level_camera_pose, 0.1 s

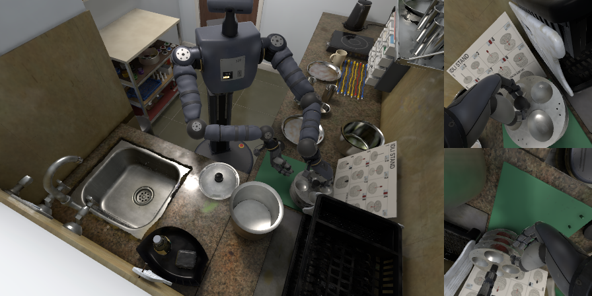R 328 912 520, 75 20 -63, -16 98 13, 18, tips 15 30 124, 21 64 126, 4 63 125, -13 64 122, -28 66 109. L 426 875 445, 0 100 0, -94 0 33, 32, tips 15 -23 125, 24 -70 125, 6 -70 125, -10 -40 66, -21 -39 59. Base. Camera 1028, 1 81 59, 100 -1 0
R582728380575520437484598513018t500500500i500500500m500500500r500500500l500500500 L607719361500600500406500533032t500500500i500500500m500500500r500500500l500500500 B500500500

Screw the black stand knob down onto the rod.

Rt500500501 L607719361500600500406500533025t500499500i500505500m500505500r500500499
